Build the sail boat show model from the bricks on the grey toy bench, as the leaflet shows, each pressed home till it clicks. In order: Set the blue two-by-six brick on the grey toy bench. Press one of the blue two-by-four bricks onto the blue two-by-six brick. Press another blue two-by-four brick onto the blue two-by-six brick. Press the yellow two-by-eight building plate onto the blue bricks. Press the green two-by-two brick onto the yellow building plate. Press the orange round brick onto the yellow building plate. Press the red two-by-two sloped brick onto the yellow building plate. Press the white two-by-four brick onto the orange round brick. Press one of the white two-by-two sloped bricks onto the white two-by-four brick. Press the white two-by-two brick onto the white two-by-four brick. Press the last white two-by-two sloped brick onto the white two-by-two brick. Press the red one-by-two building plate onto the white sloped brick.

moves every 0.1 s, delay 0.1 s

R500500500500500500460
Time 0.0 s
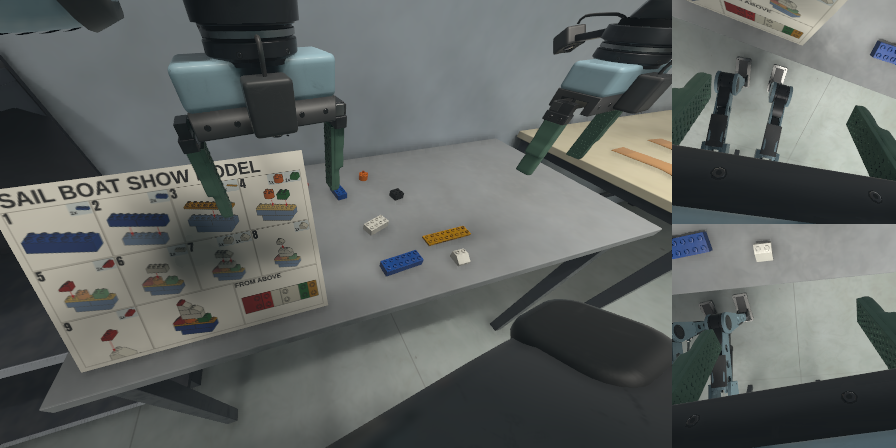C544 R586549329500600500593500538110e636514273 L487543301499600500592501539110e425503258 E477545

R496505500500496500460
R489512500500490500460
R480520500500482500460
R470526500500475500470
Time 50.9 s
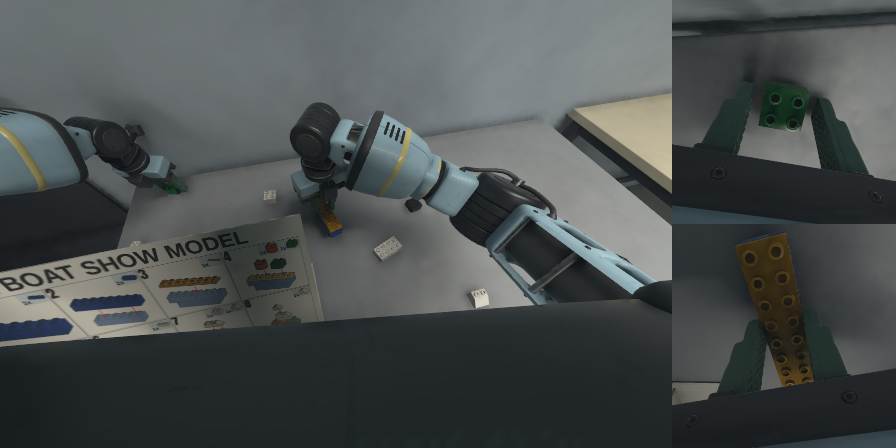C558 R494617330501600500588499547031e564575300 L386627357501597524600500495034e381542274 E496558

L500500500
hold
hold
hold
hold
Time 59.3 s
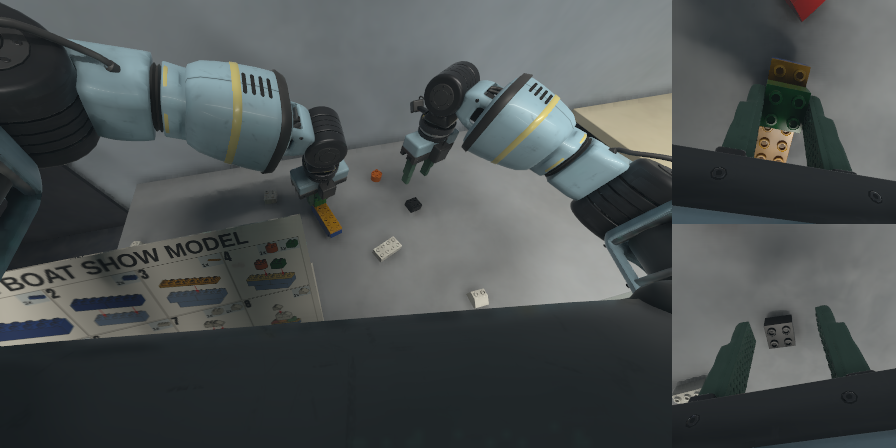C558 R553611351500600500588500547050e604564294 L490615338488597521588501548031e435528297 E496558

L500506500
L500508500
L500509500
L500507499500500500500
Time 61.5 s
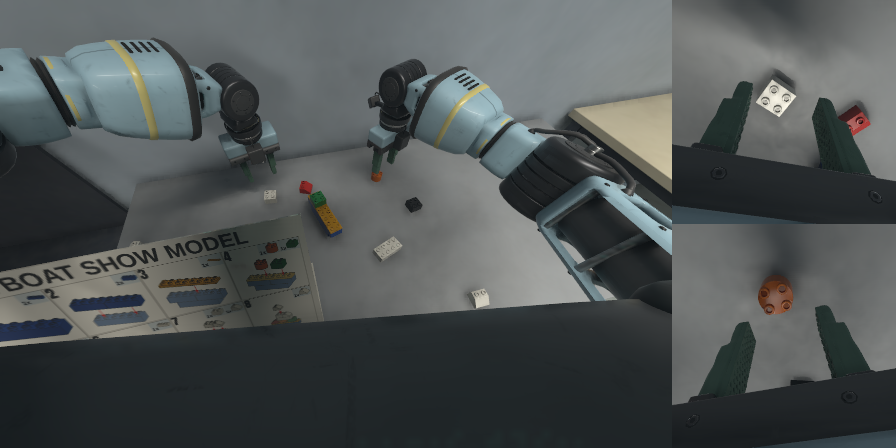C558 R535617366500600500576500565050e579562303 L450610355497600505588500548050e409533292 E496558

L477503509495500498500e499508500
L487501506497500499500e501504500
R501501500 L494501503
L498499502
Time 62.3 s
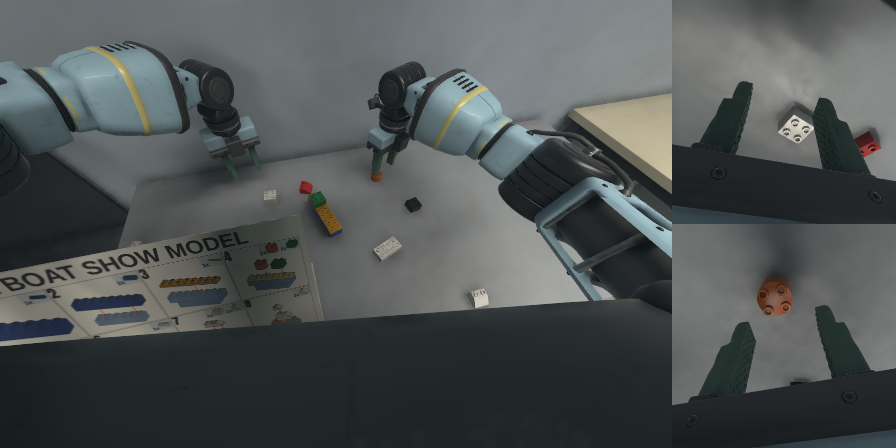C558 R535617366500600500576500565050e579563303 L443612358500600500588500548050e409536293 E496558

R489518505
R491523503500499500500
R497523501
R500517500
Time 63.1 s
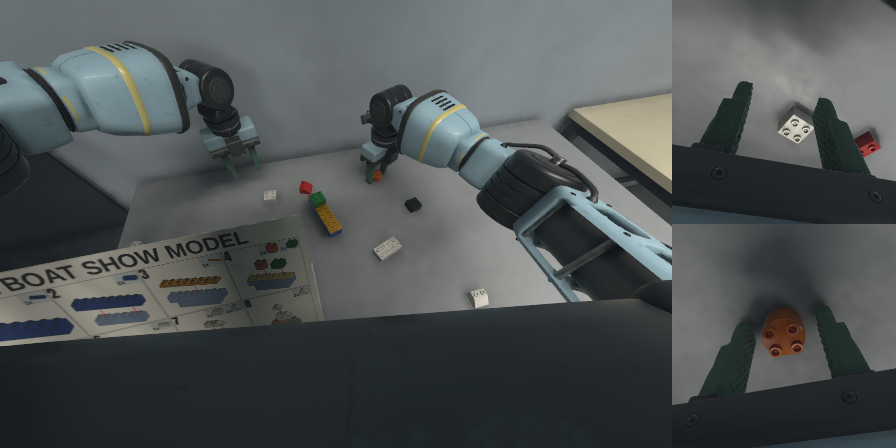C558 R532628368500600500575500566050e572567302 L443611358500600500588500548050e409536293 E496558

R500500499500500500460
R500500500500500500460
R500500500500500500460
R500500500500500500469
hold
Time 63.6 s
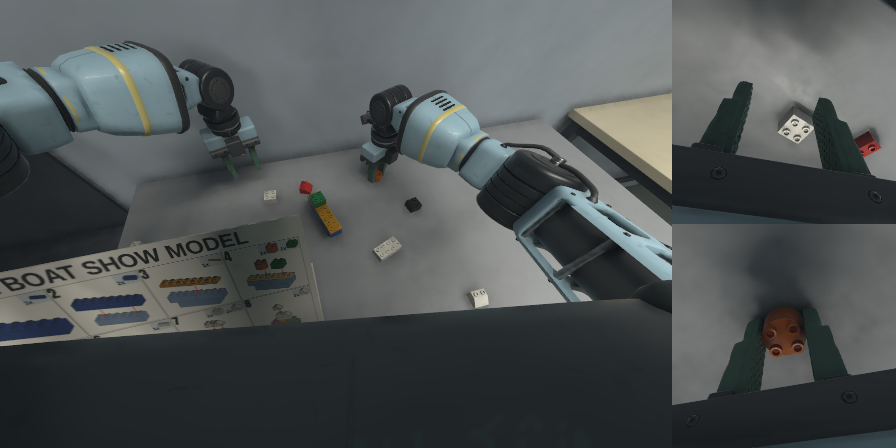C558 R532628368500600500575500566031e572567302 L443612358500600500588500548050e409536293 E496558

hold
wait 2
R500490500
R498479498
R491471490500502500500
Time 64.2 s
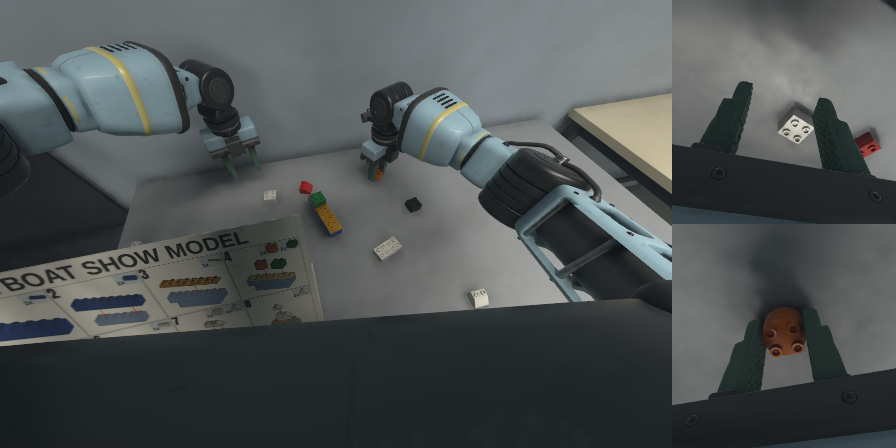C558 R532625368500600500575500566031e573566302 L443612358500600500588500548050e409536293 E496558

R483468480500504500500e513491501
R476468471500505500500
R471472465499506500500 L500500500
R466476461499506500500
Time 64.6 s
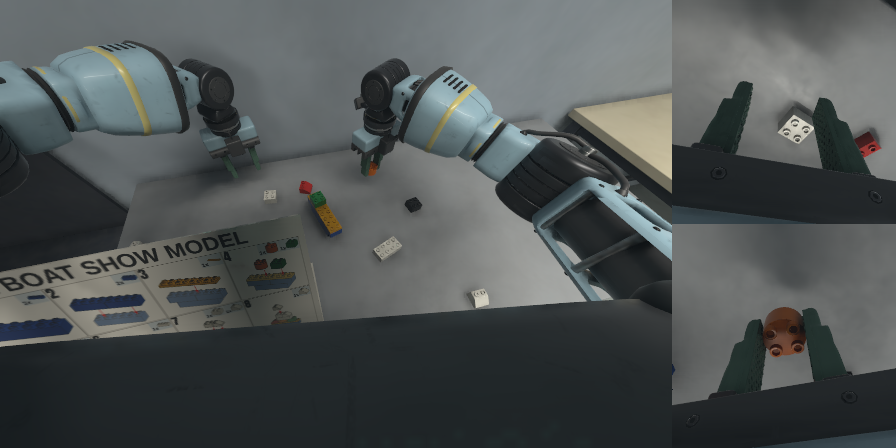C558 R522610356500600501580500560031e578563303 L443611358500600500588500548050e409535293 E496558

R465481459499506500500
R464487458499506500500e490501501
R463491458499506500500e488494503
R467497461500506500500e487494503
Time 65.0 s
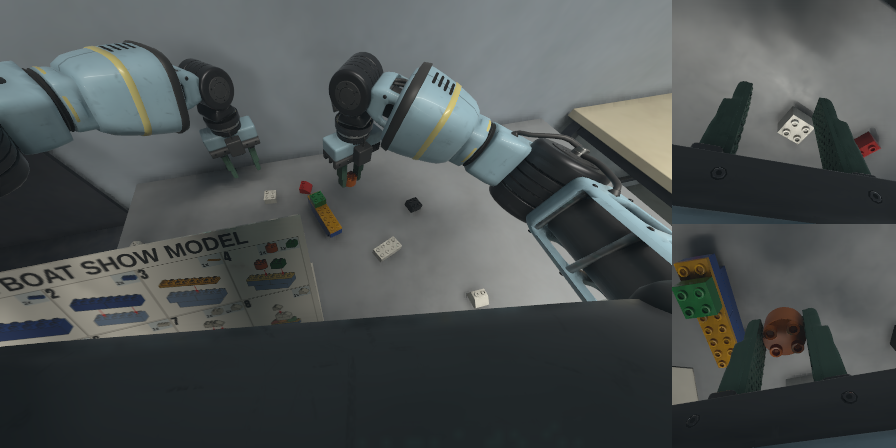C558 R506604338500600500585500553031e574562304 L443611358500600500588500548050e409535293 E496558

R472502467500505500500
R479508476499503500500
R487512486499502500500
R494510494
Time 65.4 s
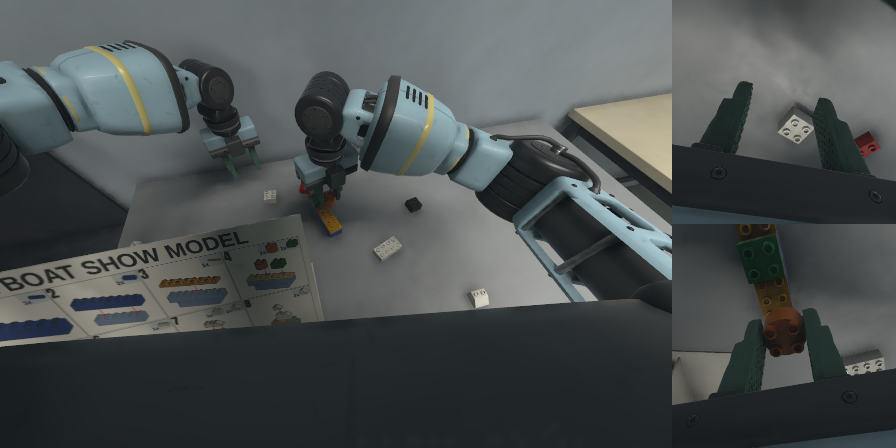C558 R497607327501600500588500548031e569564303 L443611358500600500588500548050e409535293 E496558

R498506498
hold
hold
hold
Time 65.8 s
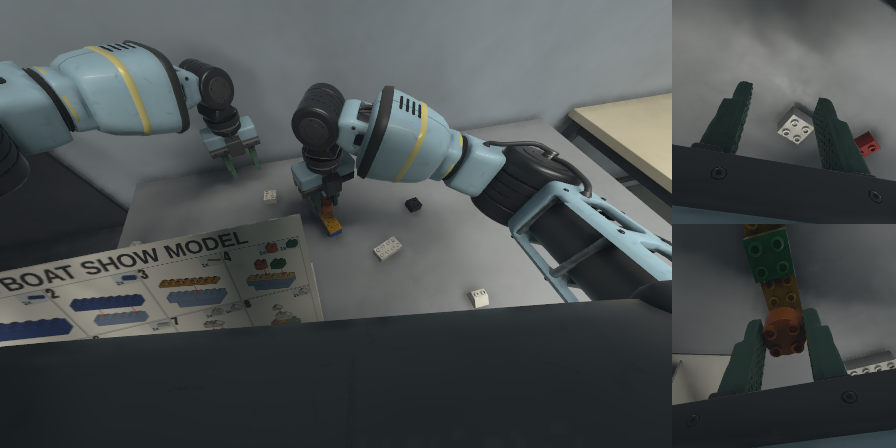C558 R496608326500600500588500548031e569565303 L443611358500600500588500548050e409535293 E496558

R500505500
R500511500
R500513500
R500512500
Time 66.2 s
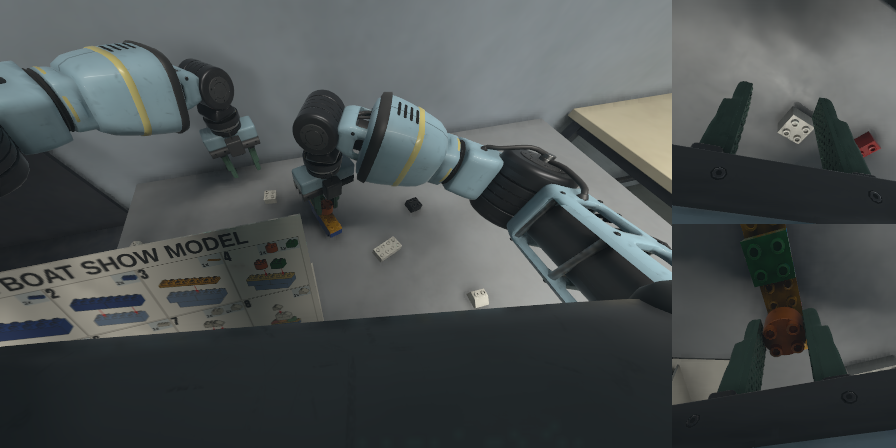C558 R496612326500600500588500548031e569567303 L443611358500600500588500548050e409535293 E496558

R500510500
R500508500
R500504500
hold
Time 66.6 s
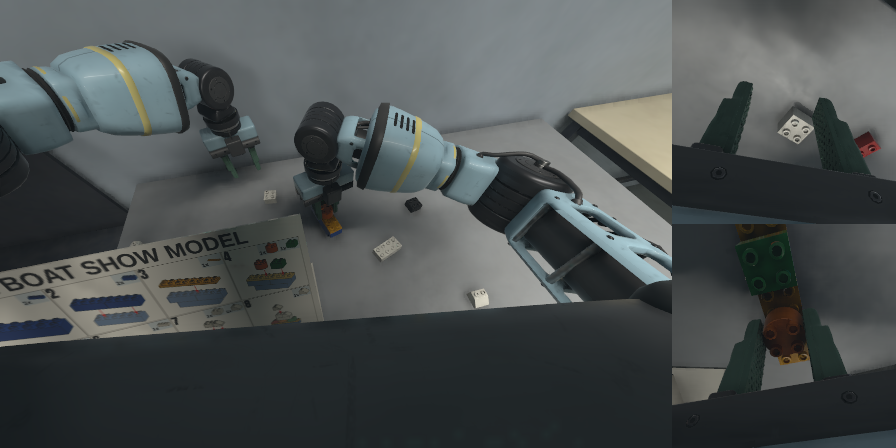C558 R496615326500600500588500548031e569568302 L443611358500600500588500548050e409535293 E496558

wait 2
R501500500
R501503500
R500505500
R500506500
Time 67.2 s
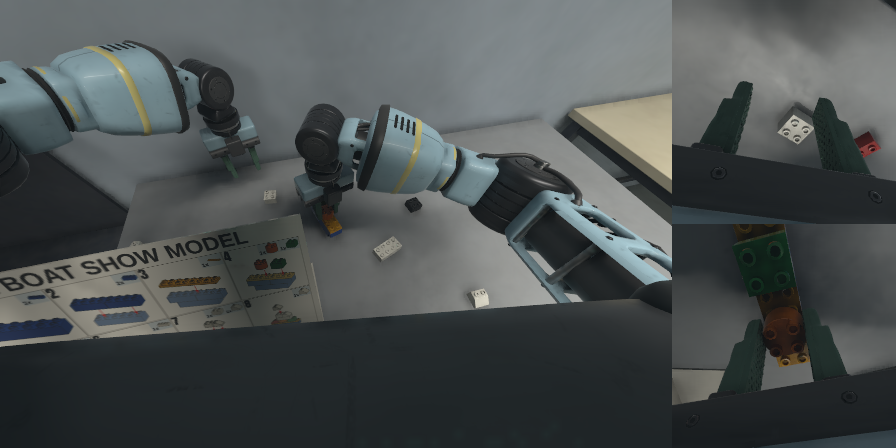C558 R496616326500600500588500548031e569569302 L443611358500600500588500548050e409535293 E496558

R500507500
R500509500
R500508500
R500508500
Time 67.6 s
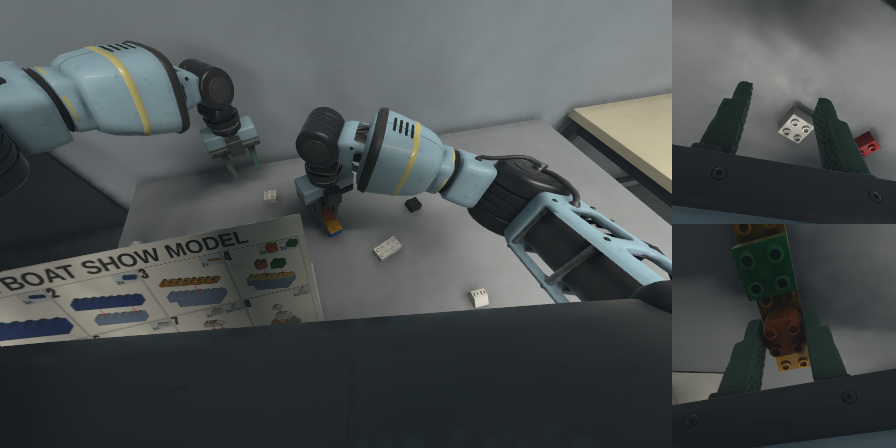C558 R496617326500600500588500548031e569569302 L443611358500600500588500548050e409536293 E496558

R500507500
R500505500
R500503500
R500502500
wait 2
Le502497501
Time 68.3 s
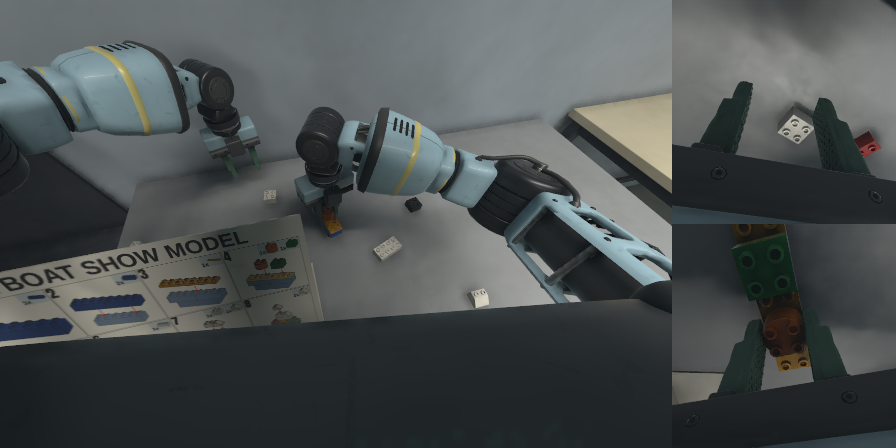C558 R496617326500600500588500548031e569569302 L443611358500600500588500548050e409535293 E496558

Le505490501
Le508486502
Le509486502
Le510486502
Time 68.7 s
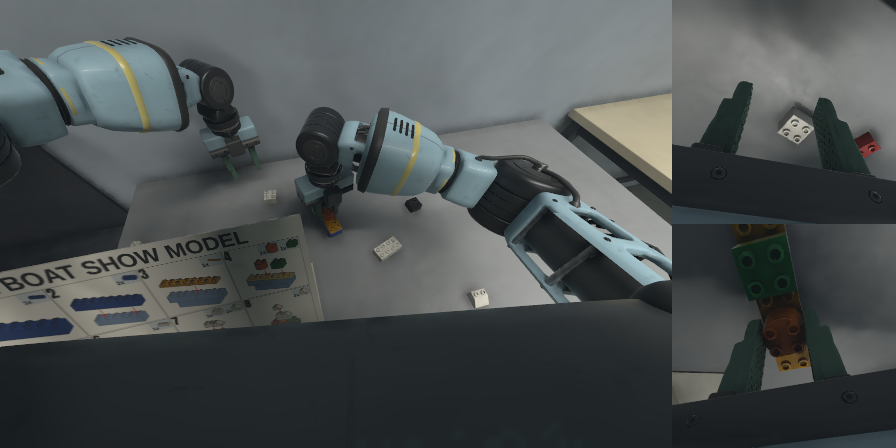C558 R496617326500600500588500548031e569569302 L443611358500600500588500548050e411532293 E496558

Le511485502
Le509488501
hold
L500499501
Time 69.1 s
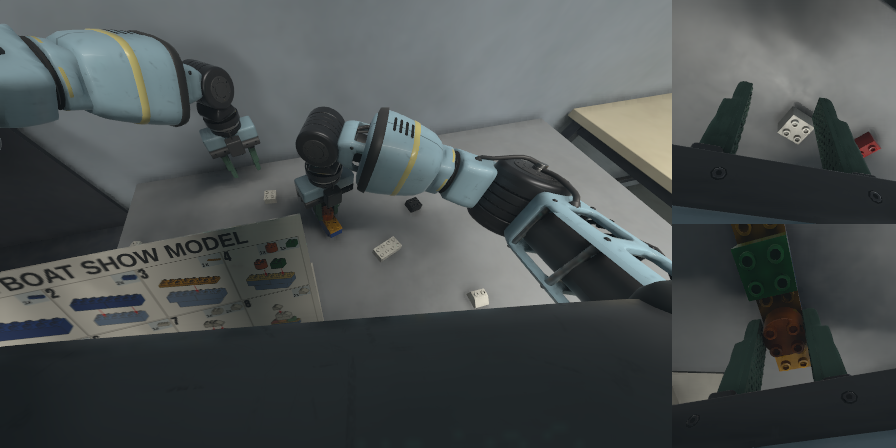C558 R496617326500600500588500548031e569570302 L443612358500600500588500548050e415526293 E496558

hold
hold
R500501500500500500519
R500499500 L501500500500499500500
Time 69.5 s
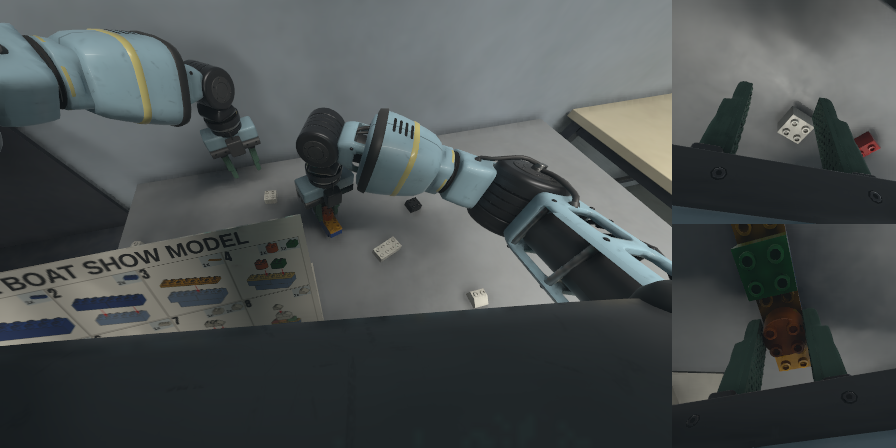C558 R496617326500600500588500548031e569570302 L443612358500600500588500548050e415526294 E496558

R500490500 L509501500500494500500
R502480499 L519501499500487500500e508503503
R514478491 L531501498500480500500e510508504
R528481482e532487501 L541500498500473500500e514512506
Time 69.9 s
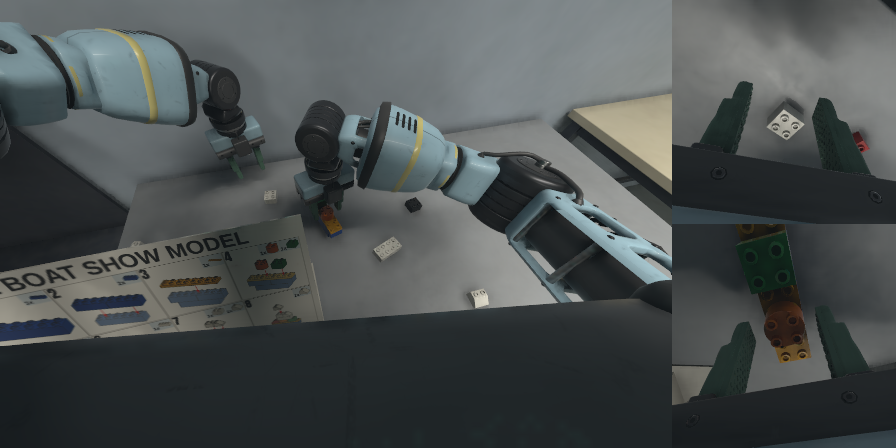C558 R497612325500600500588500548050e572567302 L449612358500600500580500560050e419527295 E496558

R539488476e545485498 L548499498500468500500e521513507
R546496471e550494491 L551500498500465500500
R550503468e552503484 L548503498500467500500
R550505468e551504480 L541505499500472499500
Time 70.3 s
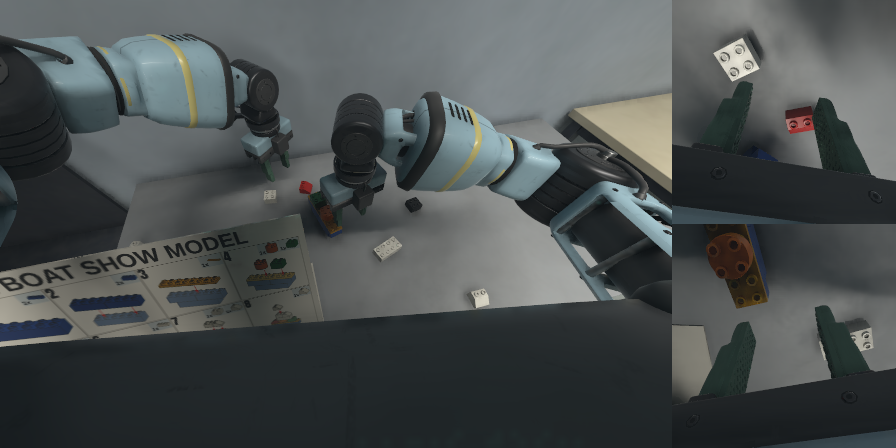C558 R515607314500600501588500548050e593564298 L470612357500600500543500590050e431531297 E496558

R549507468e550503476 L529510499500478499500
R548507469 L519511499500484500500e514513502
R544507472 L509509499500492500500e504512501
R538506475 L502506499e499508501
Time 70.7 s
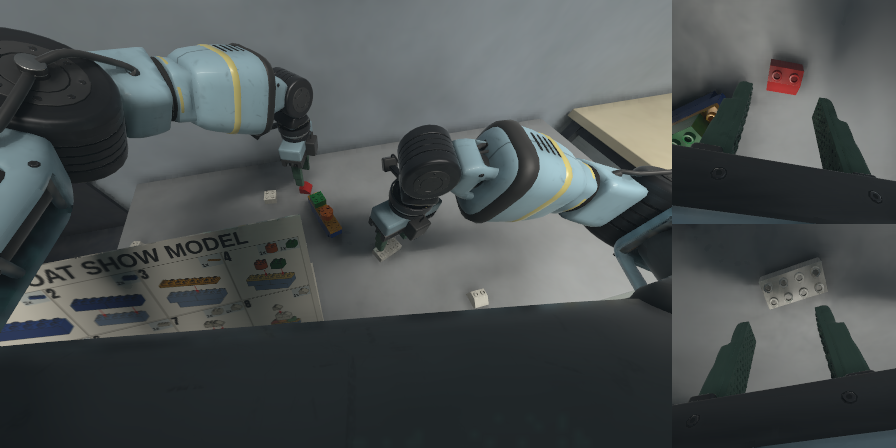C558 R536610301500600500588500548050e614565287 L481616356500600500514500599050e438536298 E496558

R529503481 L500502501
R521502486
R513501492
R507500496
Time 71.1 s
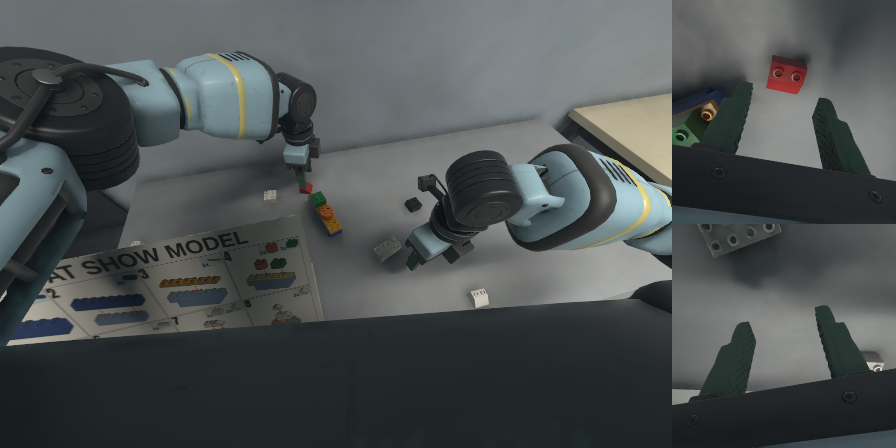C558 R547611293500600500588500548050e624563278 L481617357500600500514500599050e438537298 E496558

hold
hold
hold
hold
Le504493499
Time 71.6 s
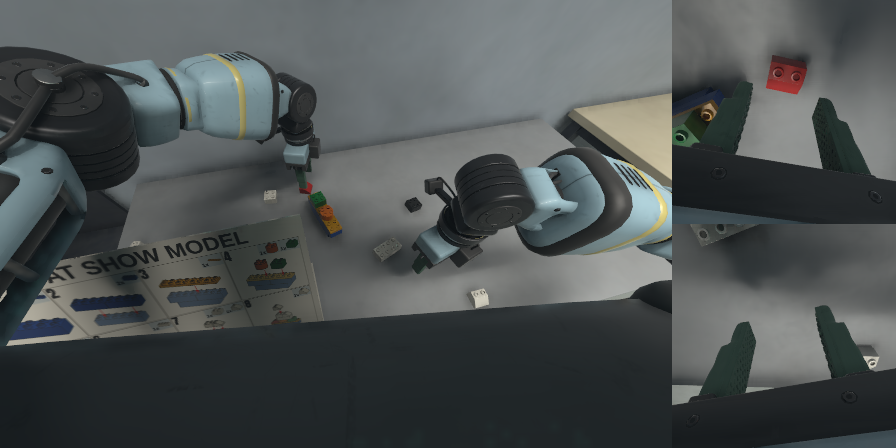C558 R548611292500600500588500548050e624563278 L481617357500600500514500599050e438537298 E496558

Le507489499
Le508488498
hold
hold
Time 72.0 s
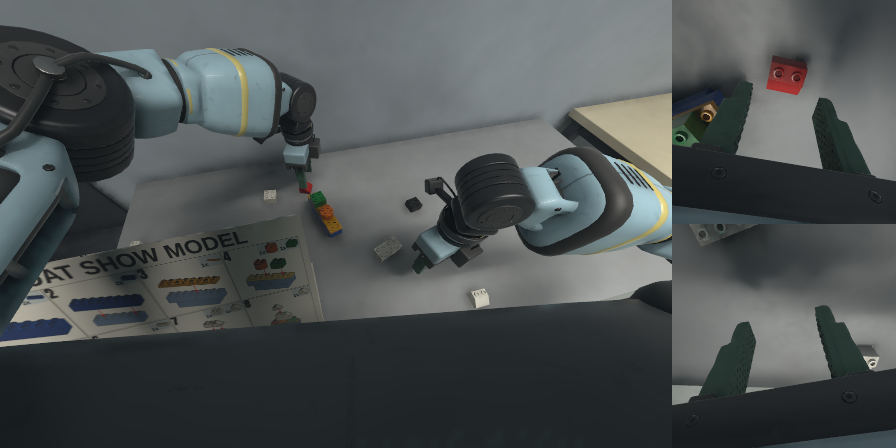C558 R548611292500600500588500548050e624563278 L481617357500600500514500599050e441532298 E496558

hold
hold
L496510501
L493520501e494517501
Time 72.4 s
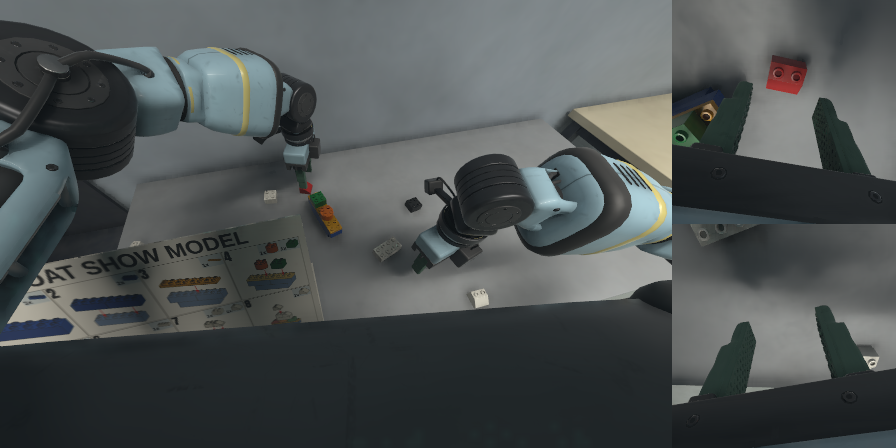C558 R548611292500600500588500548050e624563278 L481617357500600500514500599050e441534298 E496558

L494524500e494522502
L498522500e498520501
L500515500e498516500
L500508500e498510500
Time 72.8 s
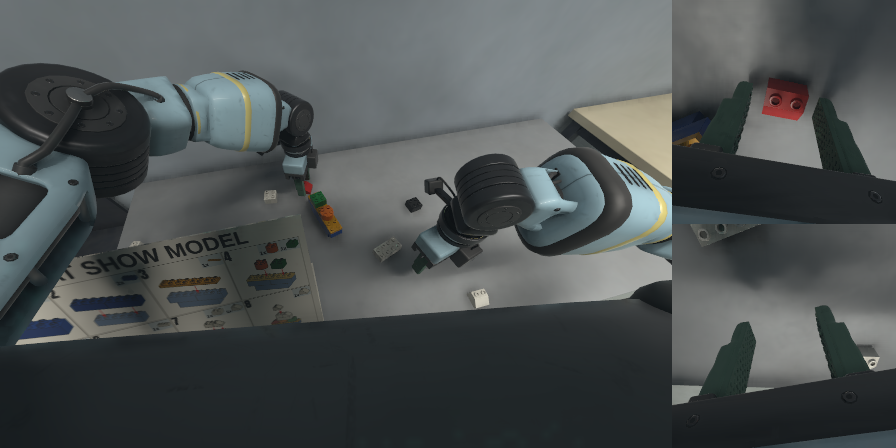C558 R548611292500600500588500548050e625563278 L479627357500600500514500599050e439542299 E496558

hold
hold
L500500501501500500460
L500500500500500500460
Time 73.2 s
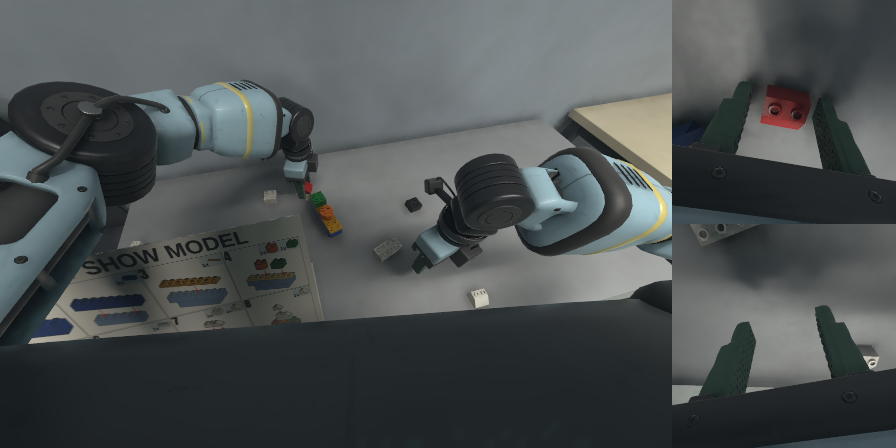C558 R548611292500600500588500548050e624563278 L479628357500600500514500599050e439543299 E496558

L500500500500500500460
L501500500500500500464
hold
hold
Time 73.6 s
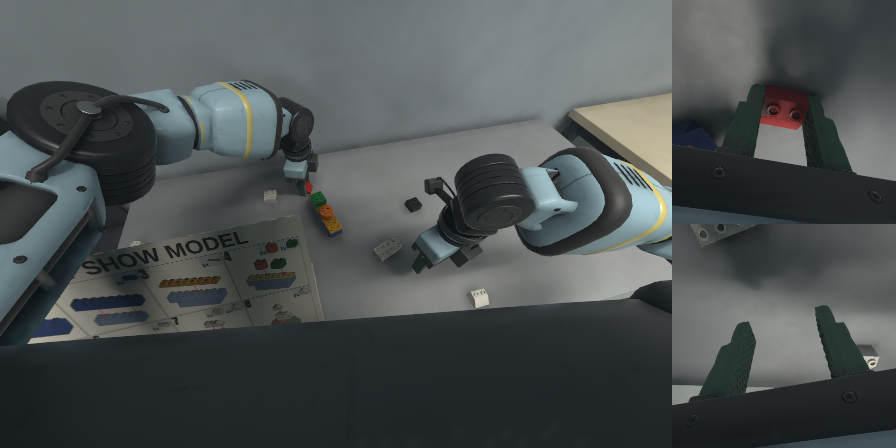C558 R548611292500600500588500548050e624563278 L479628357500600500514500599031e439543299 E496558

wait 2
L500491500
L501481498500502500500
L505472491500511500500
L510468481500521500500
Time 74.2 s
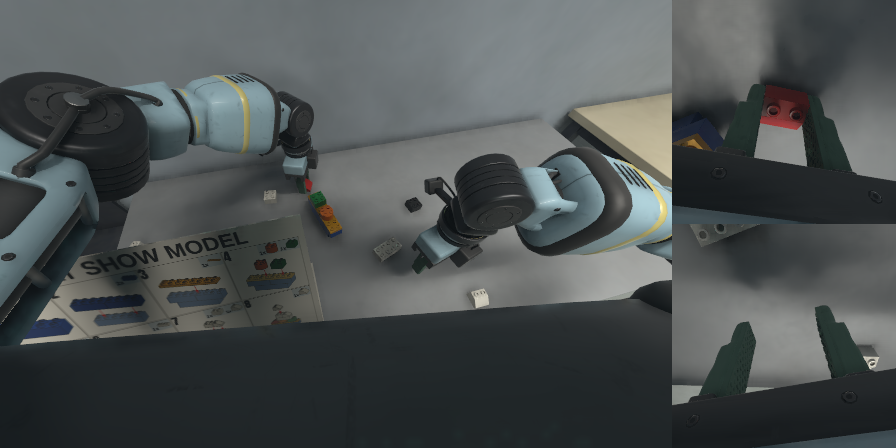C558 R548611292500600500588500548050e624563278 L480622356500600500517500599031e436538298 E496558

L516467471500527500500
L521471463499530500500e491470495
L523476459499531500500e496474496
L524481457499531501500e498479495
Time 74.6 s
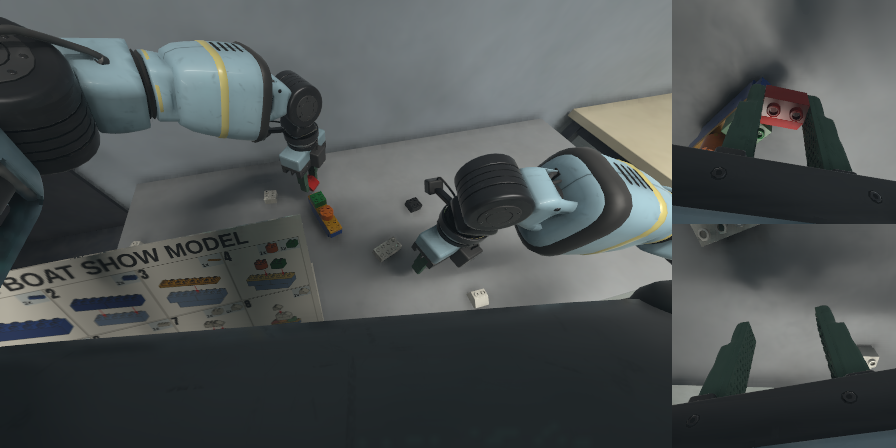C558 R548611292500600500588500548050e625563278 L487609342500600501556499583031e432525296 E496558

L523489460500528500500e501486497
L520497465499524500500e503492498
L514502475499518500500
L509508484500511500500
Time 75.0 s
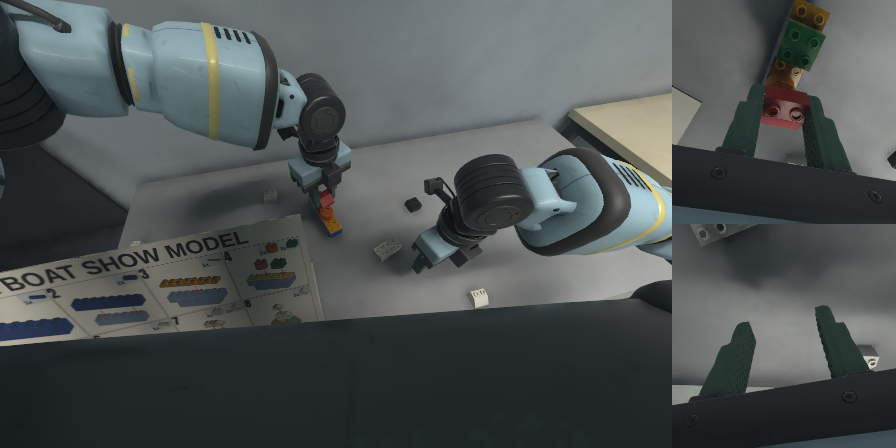C558 R548611292500600500588500548050e624563278 L496605326500600500584500554031e433521296 E496558

L505509492500505500500
L502506498
hold
hold
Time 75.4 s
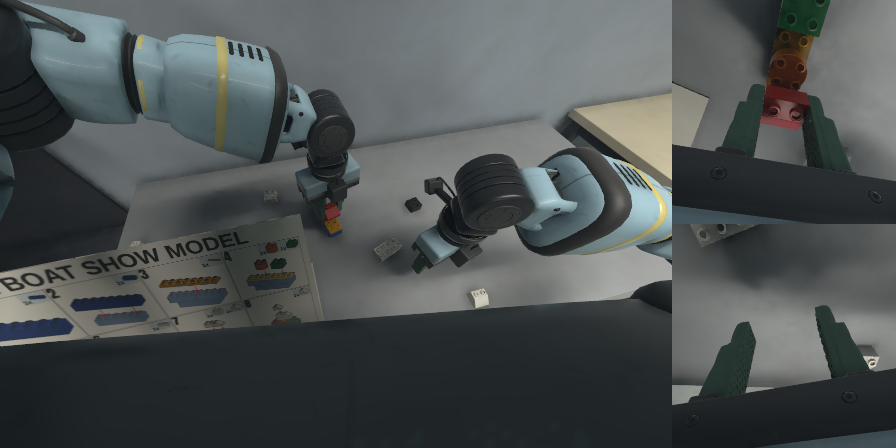C558 R548611292500600500588500548050e624563278 L498608323500600500588500548031e434522296 E496558

hold
L502501496
L504503492
L504504492
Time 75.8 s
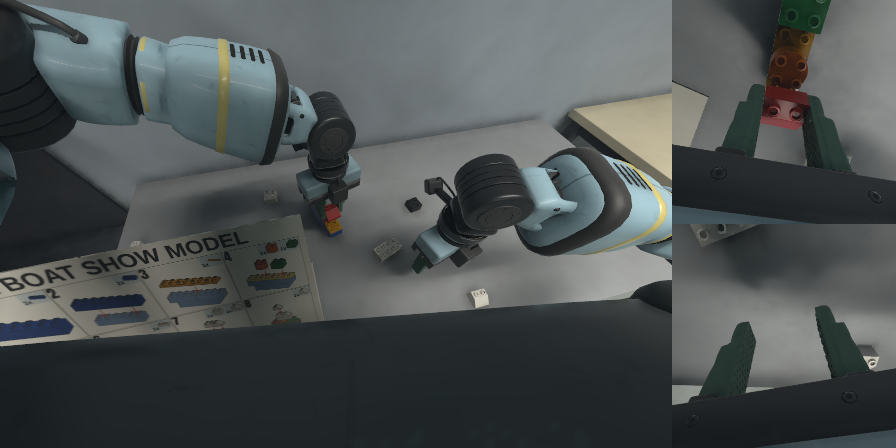C558 R548611292500600500588500548050e624563278 L499608321500600500588500548031e434522296 E496558

L502506495499500500500
L501509498
L500511499
L500511500
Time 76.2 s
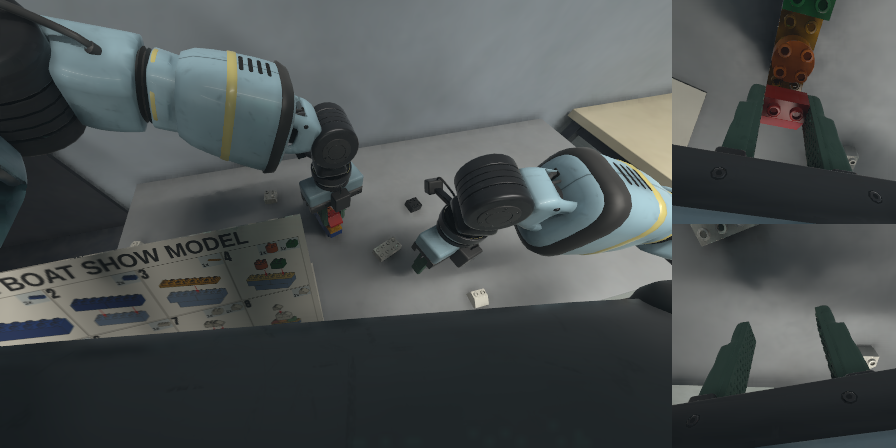C558 R548611292500600500588500548050e624563278 L500612320500600499588501548031e435524296 E496558

L499510501
L499507502
L499503502
hold
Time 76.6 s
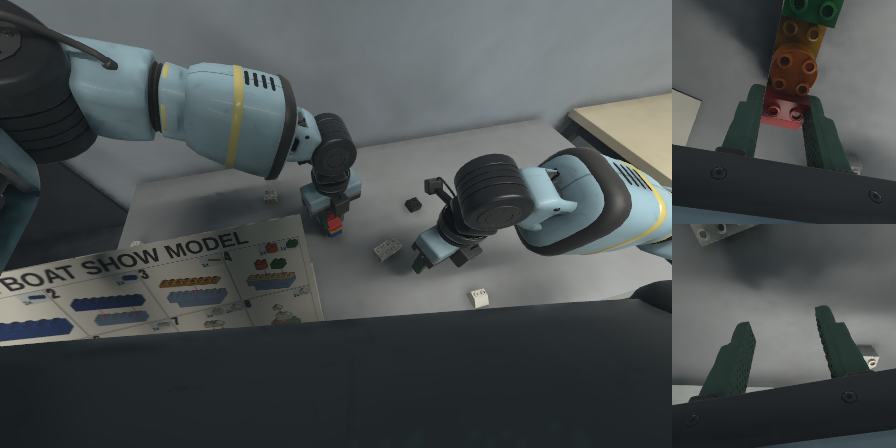C558 R548611292500600500588500548050e624563278 L499615321500600499588501548031e435526297 E496558

hold
hold
L500502500
L500504500
L500506500
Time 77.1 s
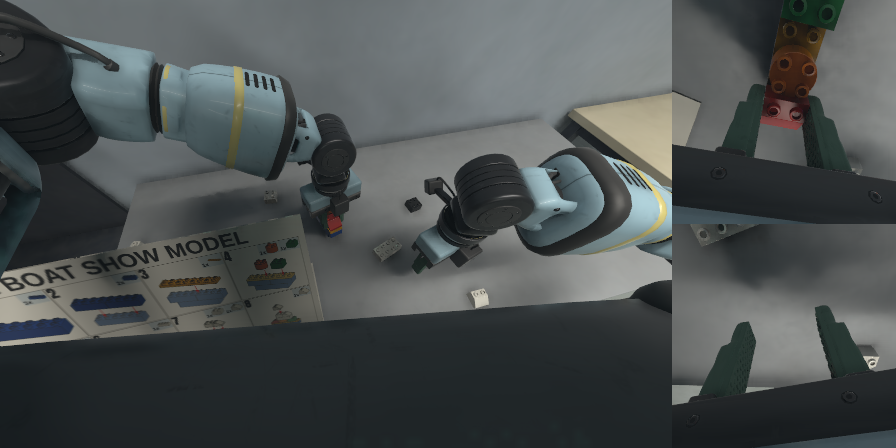C558 R548611292500600500588500548050e624563278 L499616321500600499588501548031e435526297 E496558

L500506500
L500507500
L500508500e503500500
Le503499500
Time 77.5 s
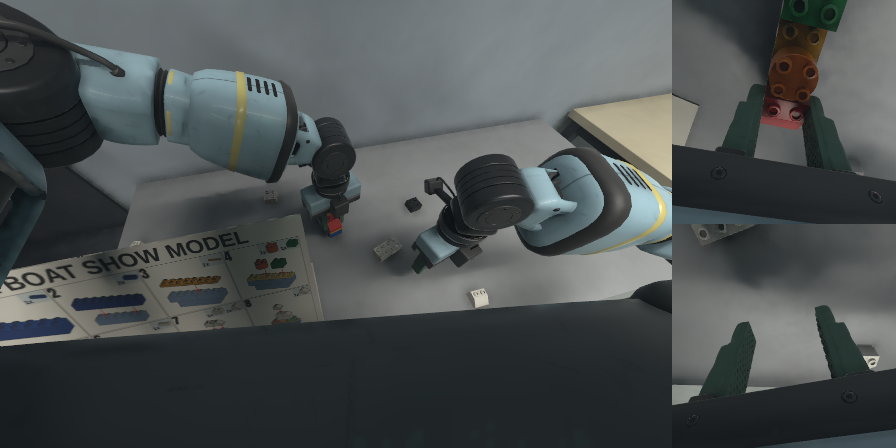C558 R548612293500600500588500548050e624563278 L499617321500600499588500548031e436527297 E496558

hold
L500504500
R500500501 L500501500
hold
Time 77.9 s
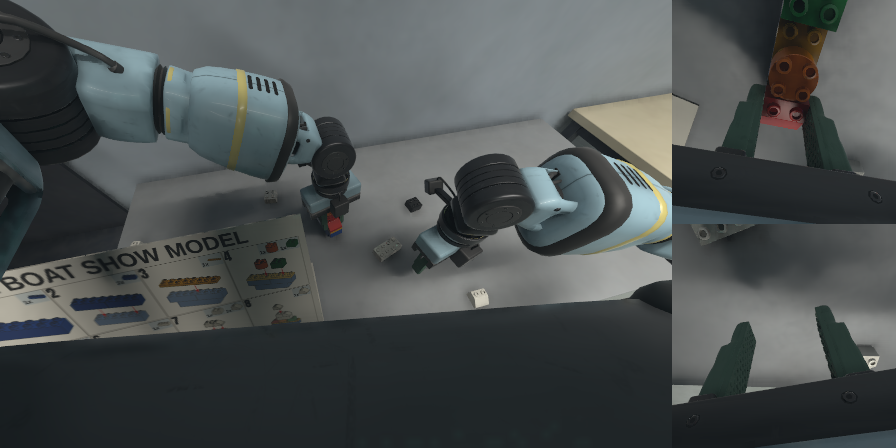C558 R548611292500600500588500548050e624563278 L499617321500600499588500548031e436526297 E496558

hold
hold
L500501500500500500519
R500500500 L500500500
hold
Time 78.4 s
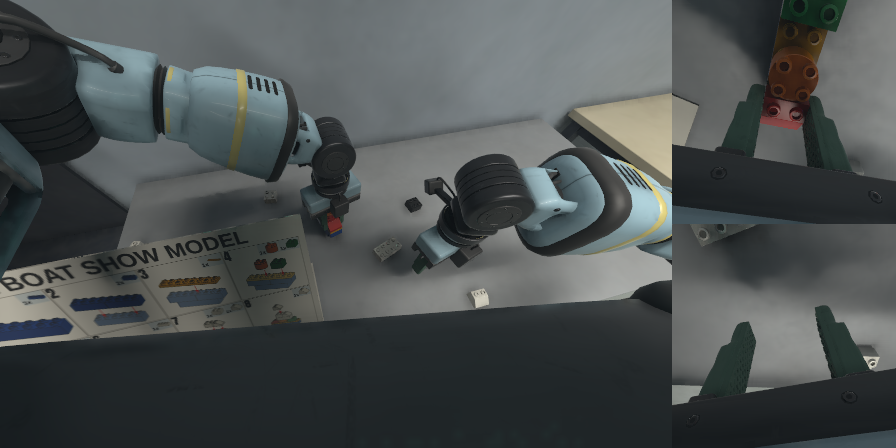C558 R548611292500600500588500548050e624563278 L499617321500600499588500548045e436527297 E496558

hold
R499500501500496500500 L500494500
R497501504500489500500 L500484500
R494501507500481500500 L490478499499498500500
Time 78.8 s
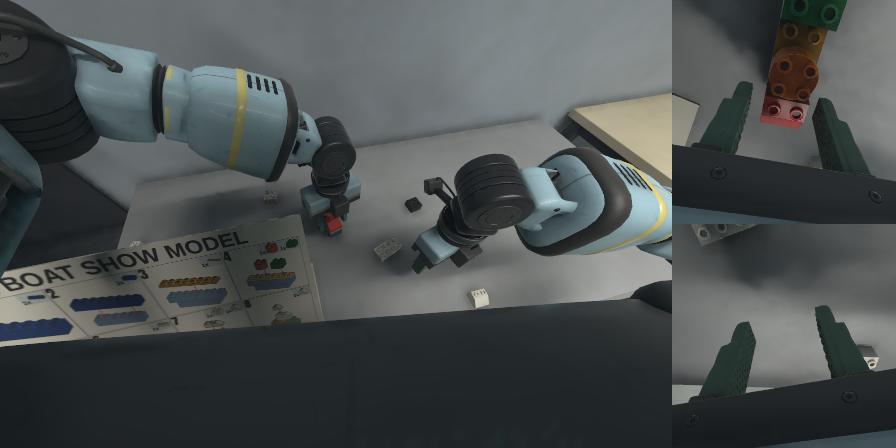C558 R548611292500600500587500550050e624563278 L499616321500600499588501548050e435526297 E496558

R492501510500474500500 L473477496498493499500
R489501512500467500500 L456481495497488497500e454484488
R488501513500462500500e488496512 L445485494496486497500e446487484
R487501514500460500500e488495512 L440490493495485497500e442493479
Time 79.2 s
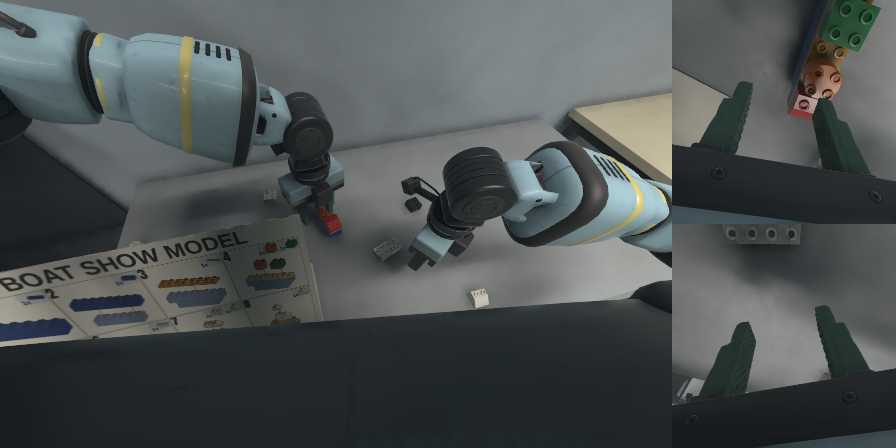C558 R544612297500600500555500583050e619563283 L485605319503600496581500559050e417518292 E496558

R487501515501460500500e487496511 L440493493495485496500e443497474
R487502514500459500500e487498511 L439496493495485496500e444501471
R488502514500459500500e488498510 L439497493496485496500e447505467
R489504514500462500500e489498509 L439499493496485496500e448511463
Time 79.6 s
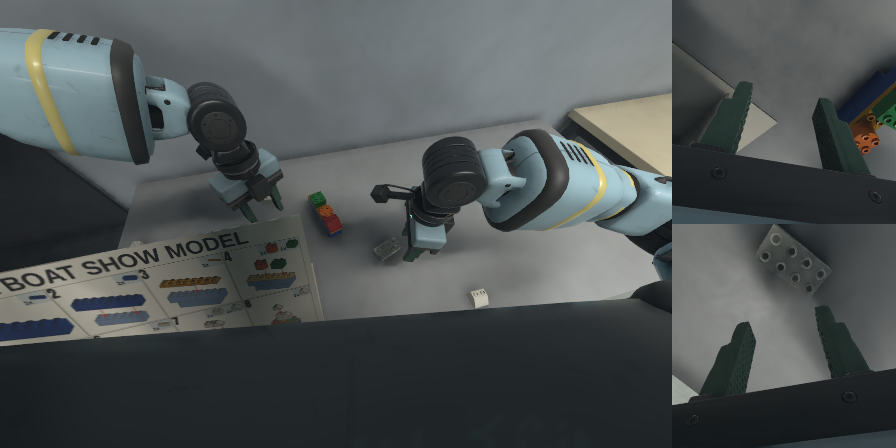C558 R539613304500600500497500600050e614562288 L459603316510599491565500576050e391519279 E496558

R491506511500466500500 L439500493497485496500e450519460
R493506508500472500500 L439503493497485496500
R495506506500479501500 L439504494497485496500
R498506503500487501500 L439505495498485497500e468522458
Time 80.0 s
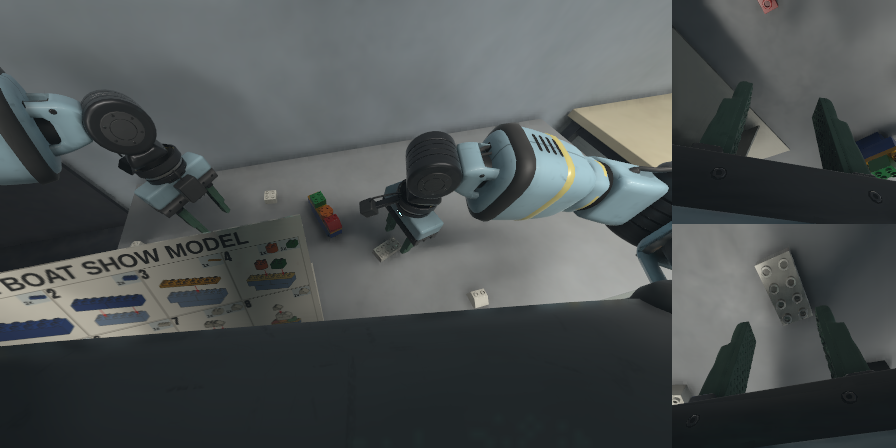C558 R535615308500600500451500587050e610562290 L432603313520598490546500589050e371527261 E496558

R500505501501494500500 L439507494499485499500
R500503500 L439509494500485500500
L439511495500485501500
R499500499500500500500 L500501499500500500500
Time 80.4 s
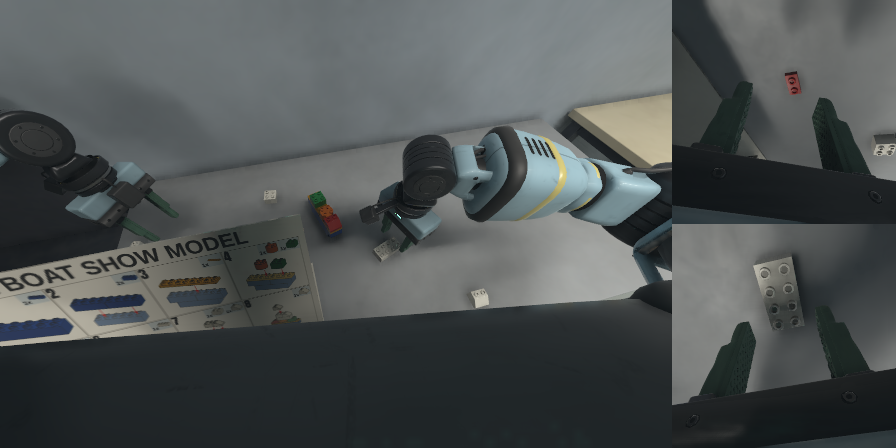C558 R535617309500600500443500582050e610562290 L410605312524597494529499596050e363533248 E496558

R499498500
L498500500500500500500
L499500499
hold
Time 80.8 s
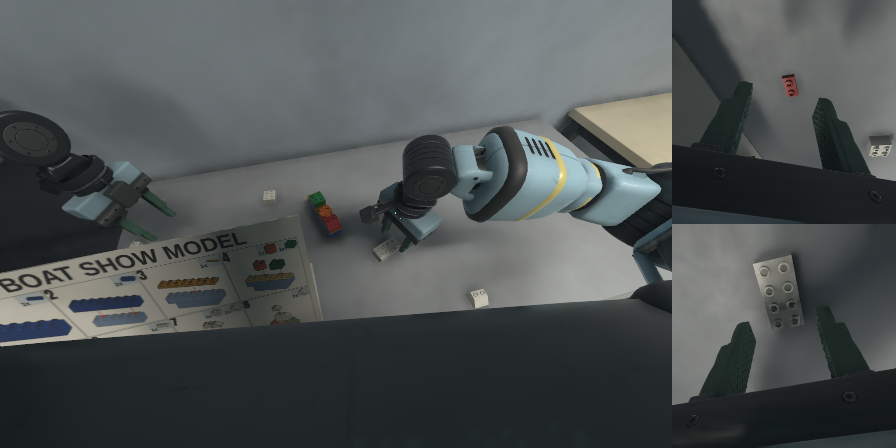C558 R535617309500600500443500582050e610562290 L410605311524597494529499596050e363533248 E496558

E501499
E513494
E537482
E570467
E602452
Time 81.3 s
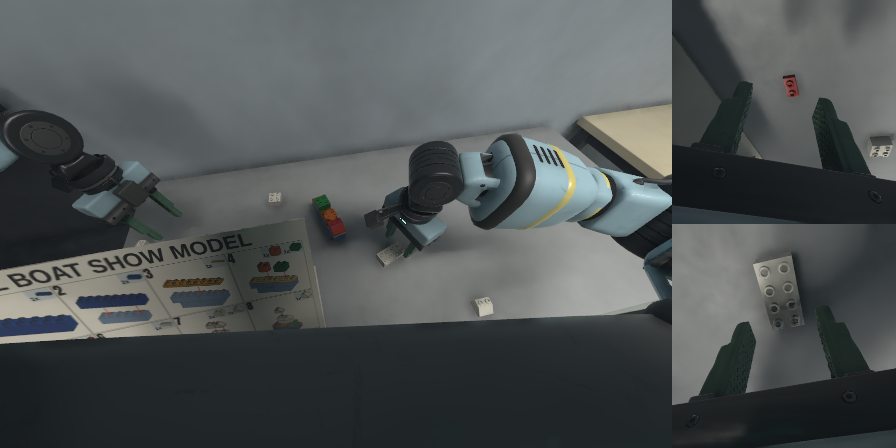C556 R539617306500600500448500585050e613562284 L414606316523597492534500594050e364533256 E499557

E626441
E638436
E637437
E622443
